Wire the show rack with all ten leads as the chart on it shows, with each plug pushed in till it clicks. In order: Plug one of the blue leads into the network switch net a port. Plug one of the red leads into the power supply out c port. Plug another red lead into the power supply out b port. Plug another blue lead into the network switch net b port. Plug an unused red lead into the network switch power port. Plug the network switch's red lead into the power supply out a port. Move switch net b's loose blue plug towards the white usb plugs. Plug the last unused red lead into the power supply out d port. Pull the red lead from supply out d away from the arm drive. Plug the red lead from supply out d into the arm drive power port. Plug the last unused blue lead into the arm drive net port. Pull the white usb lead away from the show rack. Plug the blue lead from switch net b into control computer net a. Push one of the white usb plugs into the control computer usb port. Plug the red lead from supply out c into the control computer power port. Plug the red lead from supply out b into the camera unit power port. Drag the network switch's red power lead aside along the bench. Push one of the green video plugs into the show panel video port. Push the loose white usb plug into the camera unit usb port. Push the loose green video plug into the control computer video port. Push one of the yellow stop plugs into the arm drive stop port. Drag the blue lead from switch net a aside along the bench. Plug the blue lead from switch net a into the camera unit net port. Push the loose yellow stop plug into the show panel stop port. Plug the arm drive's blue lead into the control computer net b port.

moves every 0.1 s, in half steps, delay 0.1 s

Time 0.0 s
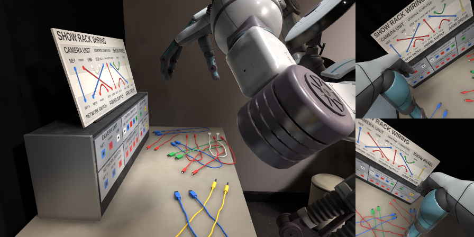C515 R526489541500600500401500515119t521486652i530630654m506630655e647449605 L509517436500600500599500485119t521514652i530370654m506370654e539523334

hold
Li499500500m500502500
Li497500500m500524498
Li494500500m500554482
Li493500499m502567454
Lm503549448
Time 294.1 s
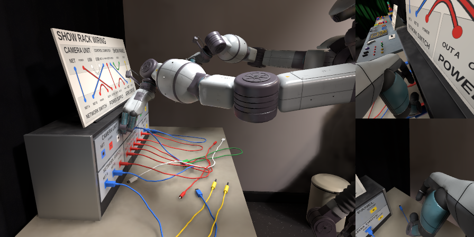C515 R508537580454588488475500597021t524529634i525587635m509554593e623509635 L451573472471595511514492599013t524466634i526418635m509446592e552529413

L502504501499498502500
L507508501498498503500
L516508502496498505500
L523508500493496505500
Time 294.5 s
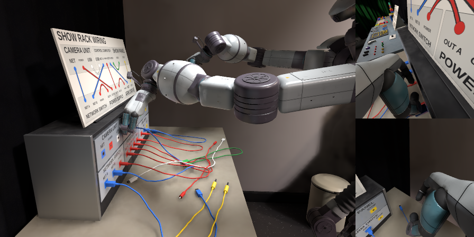C515 R507537580454588488475500597021t524529634i525587635m509554593e623509635 L453574472469594509513494599013t524465634i526418635m509446593e552531412

L526512503493496505500t500500499
L523514503493496505500
L519512502493496505500
L514508501
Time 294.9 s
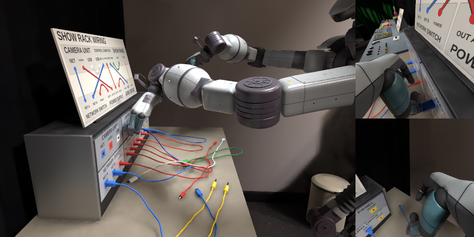C515 R508537580454588488475500597021t524529634i525587635m509554593e623509635 L457576472465593505510498599012t525465633i526418635m509446593e552533411

L510508500497498500500
hold
Lt498500501
hold
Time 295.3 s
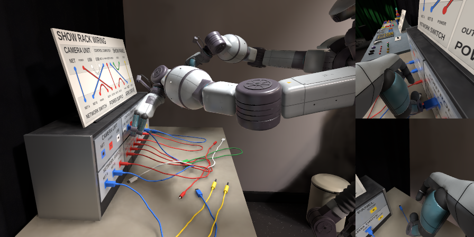C515 R508537580454588488475500597021t524529634i525587635m509554593e623509635 L459576472464593503509500600012t526465633i526418635m509446593e553534411

Lt498497500i500504500
Lt498496500i500505500
Li501505500
Li501505500
Lt499498500i501505500
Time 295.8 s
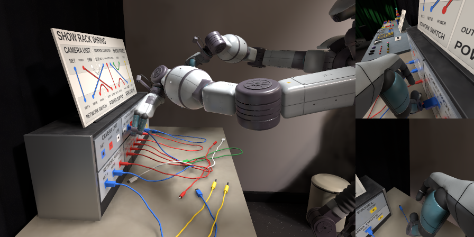C515 R508537580454588488475500597021t524529634i525587635m509554593e623509635 L459576473464593503509500600007t525462633i526423635m509446593e553534411

Lt499498500i501505500
Lt498496500i500505500
Lt498495499i500505500
Li500505500
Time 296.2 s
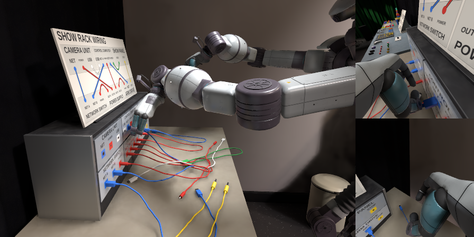C515 R508537580454588488475500597021t524529634i525587635m509554593e623509635 L459576473464593503509500600002t525460634i527430635m509446593e553534411

Lt499495499i501505500
Lt499495500i500505500
Li501505499
Lt500495500
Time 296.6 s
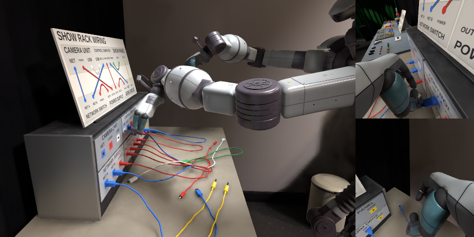C515 R508537580454588488475500597021t524529634i525587635m509554593e623509635 L459576473464593503509500600000t525457634i528435636m509446593e553534411

Lt500494499
Lt500494499
Lt500494499
Lt500494499
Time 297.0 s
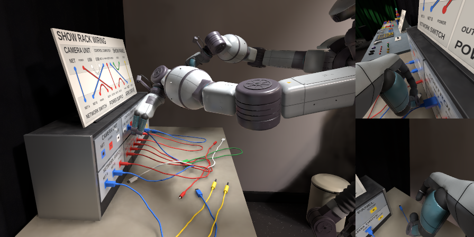C515 R508537580454588488475500597021t524529634i525587635m509554593e623509635 L459577472464593503509500600000t524453634i528437635m509446593e553534411

Lt500494499
Lt500494499
Lt500493499
Lt501496497
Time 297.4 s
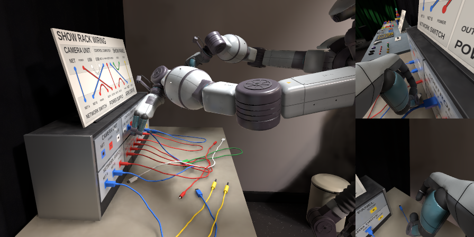C515 R508537580454588488475500597021t524529634i525587635m509554593e623509635 L459577472464593503509500600000t523450635i528435636m509446593e553534411

Lt502490493i502510494m500500497
L499500502t504481487i504518487m500501496
L496500502t505473482i505525481
L493498502499500502500t502489494i501509495m500500496
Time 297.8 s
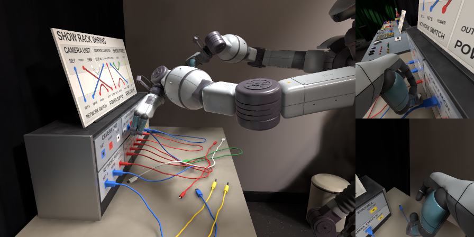C515 R508537580454588488475500597021t524529634i525587635m509554593e623509635 L459577472464593503509500600000t524449634i529436635m509446590e553534411

L492498501t502492495i501506496m500500496
L492500501t502496497i501503498m500500496
L493500499502500501500t502496496i500503497m500500496
L494500501t502494496i501504497m500500496
